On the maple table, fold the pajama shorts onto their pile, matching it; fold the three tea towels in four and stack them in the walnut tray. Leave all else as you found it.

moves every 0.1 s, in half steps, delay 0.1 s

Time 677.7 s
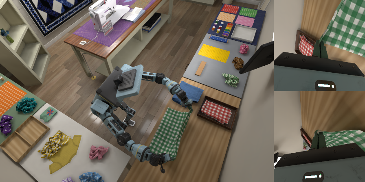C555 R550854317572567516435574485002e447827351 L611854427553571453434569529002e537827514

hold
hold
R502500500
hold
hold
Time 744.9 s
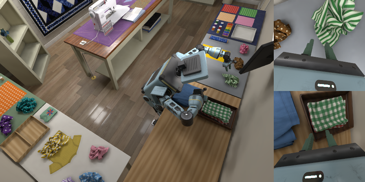C555 R643849447546589502576461448041e578793379 L753873572538589477416523451038e660822613

L512494502507534483500
L512494502507532483500
L512494502507532483500
L511492502509532482500
L511492502509530482500
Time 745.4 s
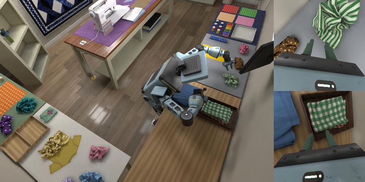C555 R643849447546589502576461448041e578793379 L756871573544585470410540481038e659823614

L511494504509528482500e497494505
L512496502509528482500
L511494502509528482500
L508496501510526484500
L509496503510522484500
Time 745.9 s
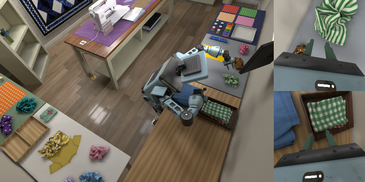C555 R643849447546589502576461448041e578793379 L759869573549580465416554506038e658822615

L508496501508520485500
L508496501506518487500
L506496501506516489500
L506498501506514489500
L504498501505512491500
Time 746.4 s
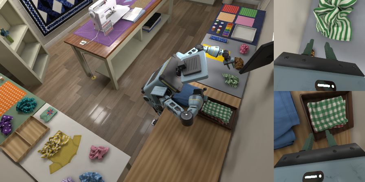C555 R643849447546589502576461448041e578793379 L761868573552576462426563525038e658823615

L504498499505510493500
L502498500503508495500
L502500500501504496500
hold
L500500500500500500500
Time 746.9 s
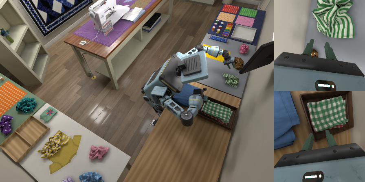C555 R643849447546589502576461448041e578793379 L762868574554574460433566533038e658823615

hold
hold
R500500498 L498498498
R499500496500502500500 L495494497
R499498494500506502500 L493486495502502500500
R498496490500508502500 L491480493504502497500
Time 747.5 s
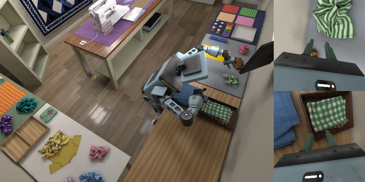C555 R643849447546589502576461448041e578793379 L762867573554574460433566533038e658823616

R498496486500510502500 L486476490504502497500
R495496483500512502500 L484472488502504498500
R495494481500516502500 L481468485504506497500
R495494479500518502500 L479468485504504497500
R494492475500520502500 L477466483504504497500
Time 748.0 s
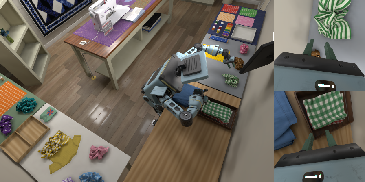C555 R642848443544590497571463440041e577792379 L758860570554574460436567537038e655821618

R494492473500520502500 L477466481506506497500
R495490470500522502500 L476466479506506497500
R495490468500526502500e487488496 L476468479505506495500
R492490465500528500500e483486497 L476472479505506495500
R492490463500528500500 L478474479506506497500
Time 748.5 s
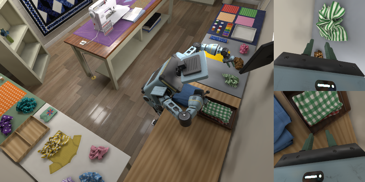C555 R640846435541590489557465426041e574790377 L752851566555574461440567543038e652819621

R490490461500530500500 L478480479506508497500
R492486461500530498500 L480484479505508495500
R491486459500532498500 L481490481505508495500
R491486457500534498503 L480492479505508495500
R489488457499534496500 L478494477507508495500
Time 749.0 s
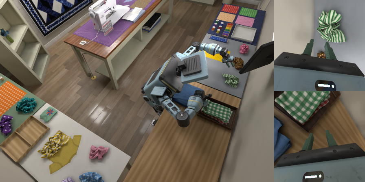C555 R637842423537590477531464412041e568788376 L745846560555574462446567551038e651818622

R489486455497534496500 L478494475509510493500
R490486453497534494500e484488499 L478492473509512493500
R490484453497536492500 L477492471511514490500
R490484453497536492500 L475494470513516490500
R488484451496536490500 L475494470512516488500
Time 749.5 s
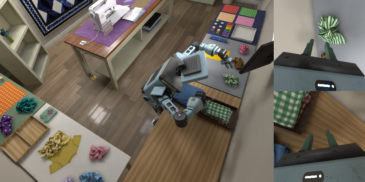C555 R635838412533588465503462408044e564786375 L740844553557573462456566561038e650817623

R488484451496536488500 L475494468512516488500
R488484453496536488500 L472494466512516488500
R490484453496536488500 L472494464514518488500
R490484451494536487503e486494498 L474494466514518486503
R488484451494534487500e483496497 L474494466514518486500
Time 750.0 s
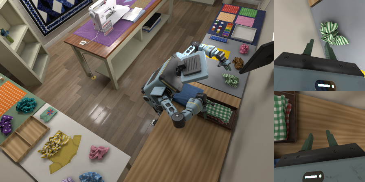C555 R632834399527583452468461414044e560786373 L733843544559571462474561575038e650817623

R488482453494534485500e485498496 L472494464516518485500
R488484453493532483500e483498497 L472494462516518485500
R490484453493532483500 L474496462516520485500
R490484453493532483500 L474496466516520483500
R491484455493530483500 L474494466516518483503e509494494
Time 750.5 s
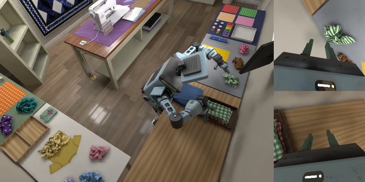C555 R628829385521576438435464433047e555786372 L725841534563568462498550586041e653818621

R489484457493528483500 L474496464516518485500
R489484459493526481500 L474494464518518485500
R491484459493526481500 L474496466518518485500
R492486461493524481500 L477494467516516485500
R492486463491524483500 L477496469516516485500
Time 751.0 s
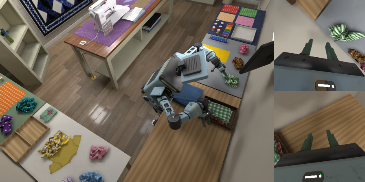C555 R626825375517569430416472453047e552787371 L718840525566564461518536591044e656817618

R492486463491522483500 L477496469516516485503
R493488467493520483500 L479498471514514486500
R491488469493518483503e488500498 L479496471514514488500
R493488471494516485500e488498498 L479498473514512488500
R494488473494514485500 L482498475512512488500
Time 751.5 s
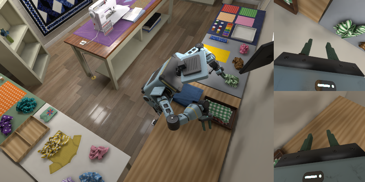C555 R624822365512561422405484472050e549788370 L712839517569561461535520592047e660818613

R494490475494514487500 L484498478511510490500
R494492477494512487500 L487498480511510490503
R497494480496510488500 L487498482511508492500
R495494483496508490500 L490498485509508493500
R496494486497508492500 L492498487507506493500
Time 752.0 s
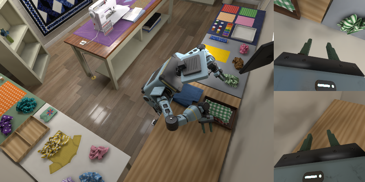C555 R622819358510556418401495484050e547789369 L708838511571559461544506589050e664818609

R498496490497506494500 L492500489505504495500
R499498494497504496500 L495500493504504497500
R499498496 L497500496
R500498498
R500500498500500498500
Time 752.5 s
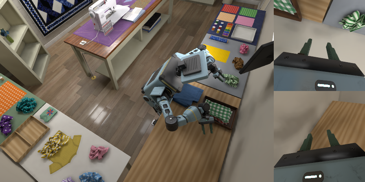C555 R622818356509553416401499489050e546790369 L706838509572557460548500588050e665818607

R500500500
hold
hold
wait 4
B499500500
B495498500
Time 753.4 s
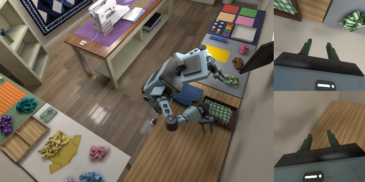C555 R621818356509553416401500489050e546790369 L706838509572558460548500588050e665818607

B488496500
B481494500
B475492500
B469489500
B463487500
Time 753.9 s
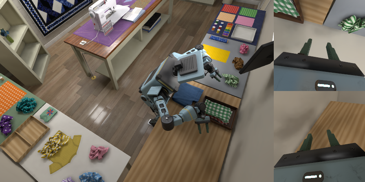C555 R610818358509553416401500489050e535790371 L695838511572558460548500588050e654818609

R498500500 B458486500
B453485499
B449483499
B444481500
B441480500
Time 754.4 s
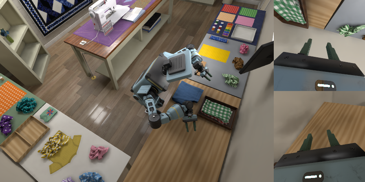C555 R586818362509553416401500490050e514790375 L671838515571558460548500588050e633818612

B438479500
B435478500
B433477500
B432477499
B431477499
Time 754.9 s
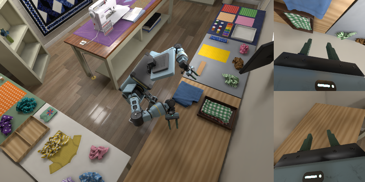C555 R546818369509553416401500490050e471790382 L631838521572557460548500587050e590818620

B430476499
B431476500
B432477500
B434478500
B436479499
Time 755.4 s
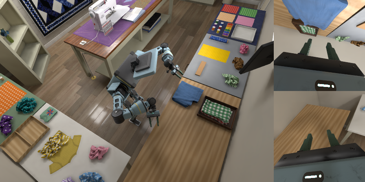C555 R511818375509553416401500490050e439790388 L596838527572557460549500587050e559818625

B438479500
B441480500
B446481500
R502500500 B450483499
B454485499
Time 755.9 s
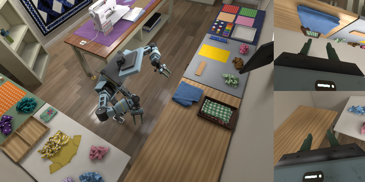C555 R474818381509553416401500490050e399790394 L560838533571557460549500587050e519818632

B459486500
B465488500
B471490500
B477492500
B483494500
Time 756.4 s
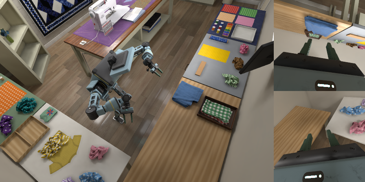C555 R456818384509553416401500490050e383790397 L542838536571557460549500587050e503818634

B489496500
B495499500
hold
hold
hold
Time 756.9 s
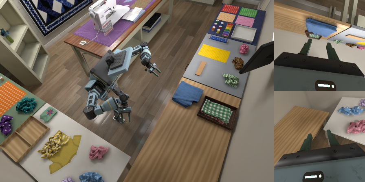C555 R453818385509553416401500490050e377790398 L538838537571557460549500587050e498818635

hold
hold
R502510500e505528493 L500510500e502518498
R502524500e512566486 L502526500e503546495
R500542498e512584484 L502542500500500502500e505564495
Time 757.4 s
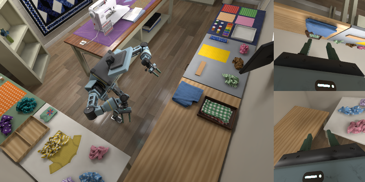C555 R453820385509553416401500490050e378792398 L538839537571558460549500587050e498819635

R500550498e506572489 L500550498e505570495
R500554500500500500500e505554493 L500554500e503572495
R500542500e504538497 L500542500e503558495
R500534500e502532498 L500534500e504550497
R500536500e502534498 L500536500e504550497
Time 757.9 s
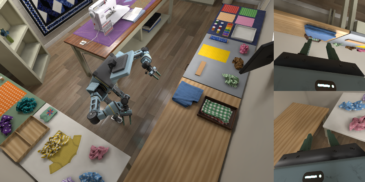C555 R453832385509554416401500490050e380809395 L539852537571558460549501587050e499837634

R500542500e502536498 L500542500e504554497
R500542500e502538498 L500540500e503558495
R498534500e500534498 L500536500e503556495
R498524500e500528498 L500524500500500498500e505550493
R498510500 Le505532493
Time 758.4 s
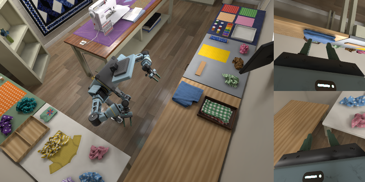C555 R453843385509554416401500490050e380820394 L539863537571558460549500587050e500854633

hold
R500498500
hold
hold
R500500500498500500500 L501500504502498500500
L501496508502496500500
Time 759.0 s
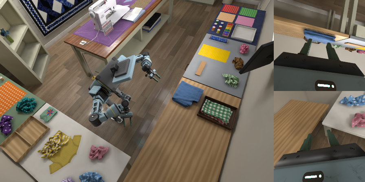C555 R453843385509554416401500490050e380821394 L538863537571557460549500587050e500855632

R500496498498500498500 L504492514502494500500
R498494498498500498500 L507490519504490499500
R498492498496500499500 L508486525506488497500
R498492498e496490503 L511484529506484497500
R497490496496500501500e494486503 L512480537506482497500
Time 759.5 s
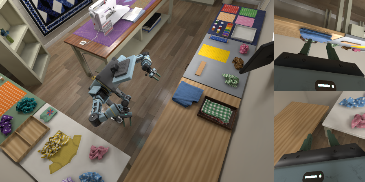C555 R452841384509551414401501490050e379820395 L540860542575558468541496591050e501854632

R497488496494500501500e494486503 L513476541508480497500
R495486497494500499500 L513474544507478495500
R495486497494500499500 L515472546507476493500
R495484497492500499500 L516468552507474491500
R495484497492500499500e494488503 L517468554507474491500
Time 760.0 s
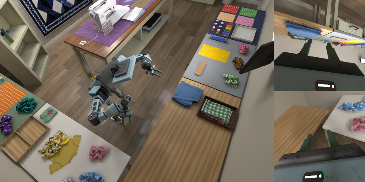C555 R451838383509547412401500490050e378818395 L543854552582556485524490597050e501851632

R495482495492500499500e490484504 L515466558506474489500
R495480495492500499500e492488503 L516464560506474489500
R495482495492500499500e494490503 L516464562504474487500
R495482495492500499500e492488503 L516462562504474485500
R495480497490500500500e494490503 L514462563502474486500
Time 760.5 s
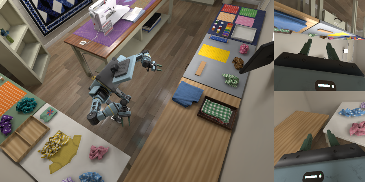C555 R450833382510539408401500490050e376814396 L548843570588546511496484599050e499847636

R495480497490500500500e494492503 L514462563502474486500
R495480495491500497500e492490503 L514460563499476484500
R493482495492500499500e492492503 L512462563497478484500
R493480497492500499500e492490503 L512462563497480484500
R495482497492500499500 L510464561496482485500
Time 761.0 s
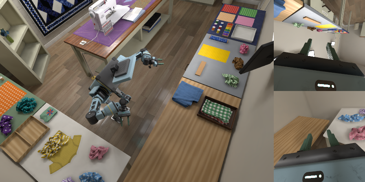C555 R449828381510532406401500490050e374812397 L551834585589535529475486596050e496844640

R495480495491500497500 L509466559494482485500
R495484495492500499500 L507470556492484487500
R495484497492500499500 L505472554490486489500
R495484497492500499500 L505474554489488492500
R495484497494500499500 L501476555487488494500
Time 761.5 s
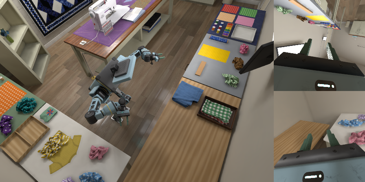C555 R447822380510523403401500489050e373811397 L554824602587526542458498591050e487841649

R497486496494500499500e494492503 L495478556488486498500
R498488498494500499500 L487478561486484500500
R498490498496500501500 L480478568486482502500
R498492498496500501500 L474478577488478504500
R498494498 L470478578489476506500
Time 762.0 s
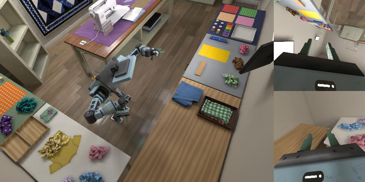C555 R446819379510519402401500489050e371810397 L550818619580531550445509583050e479837655

R500496498 L473482561493480505500
L479488546494486503500
R500500500498500500500 L482492539496488503500e478486512
L481492535496488503500e477484510
R500500500 L480490538496486503500e471474511
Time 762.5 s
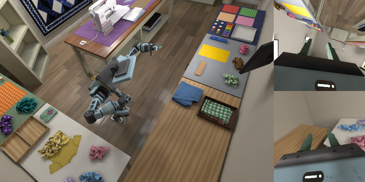C555 R446818379510517402401500489050e371810397 L545815633571537559433511573050e474835658

L469486560497478505500e450456518
L455476584497470507500e432438519
L444472596499466506500e420432517
L442476596501464508500e412424510
L442476596503464508500e409418498
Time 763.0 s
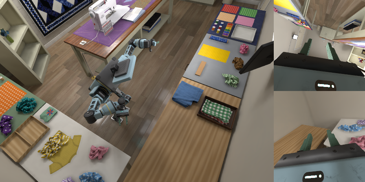C555 R446818379510517402401500489050e371810397 L535810651555542573418510556050e459822663

L440476595505464505500e411414486
L438476593509464505500e413416475
L438474593511466504500e431432475
L439476589512468502500e450460482
L443476586514468502500e464480490
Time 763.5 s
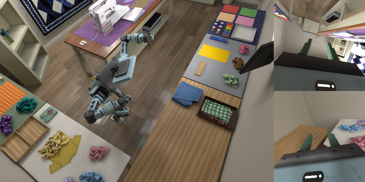C555 R446818379510517402401500489050e371810397 L517803679522538590403502523050e434799658

L444478580516470501500
L447478575516474501500
L450478569516476501500e482502501
L453480562516478501500e486506502
L460484555516482501500
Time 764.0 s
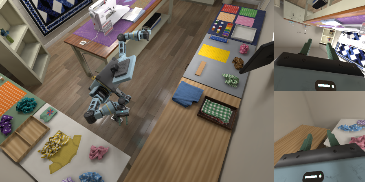C555 R446818379510517402401500489050e371810397 L502797700498524597400500498050e428798657

L463484548516484501500
L470486539514486502500
L477490532510490500500
L485494523506494501500
L490496514504496499500
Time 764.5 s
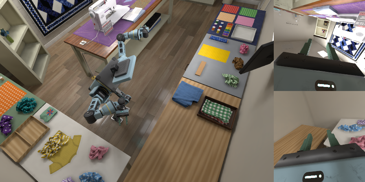C555 R446818379510517402401500489050e371810397 L494793711485512598401500485050e426797656

L495498505504498499500
hold
L500500500
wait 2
L503502495498502500500
L508504489496504501500
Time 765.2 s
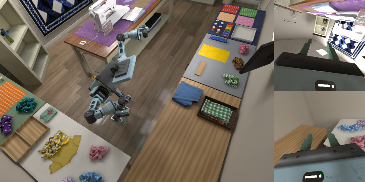C555 R446818379510517402401500489050e371810397 L493793712484510598401500484050e425797656

L515506481494506499500
L522508472490508500500
L529512463488510500500
L534514456486512500500
L538516447486516500500
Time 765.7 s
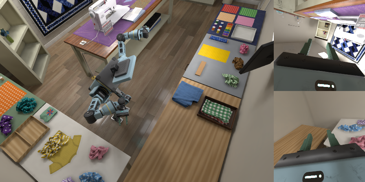C555 R446818379510517402401500489050e371810397 L499795705491518598400499491050e428797656

L543518440484520499500e520512509
L548520436484522499500e524516510
L552522431484524499500
L556522422484528499500
L558522418484530499500e523490494
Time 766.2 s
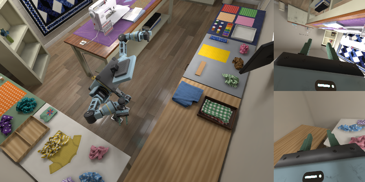C555 R446818379510517402401500489050e371810397 L510800690509531595400500509050e433800658

L559524414486532498500e523486492
L561522411488532498500e528496498
L562524409489534498500e525490492
L562524407493536495500e525490492
L558522404495536495500
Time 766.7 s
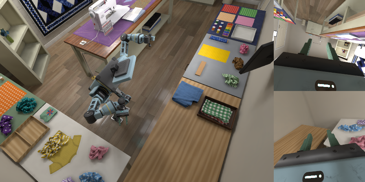C555 R446818379510517402401500489050e371810397 L528806664539542582409505541050e441797656

L558522404497536494500
L556522404499536494500
L554520406501536494500
L550518407505534493500
L546518410507532493500
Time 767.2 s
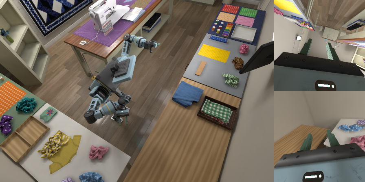C555 R446818379510517402401500489050e371810397 L541811640563540566425510566050e450799656

L541516413509530493500
L535516415509528493500e542504485
L528516419511526494500e544508487
L523516426514522496500e540502484
L516512433514520498500
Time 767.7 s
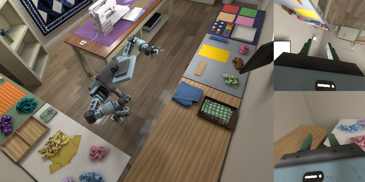C555 R446818379510517402401500489050e371810397 L551816617581531550446507584050e462800652

L508512438514518500500
L500512439512516502500
L496514440511516506500
L494514438509518509500
L492516435508520511500
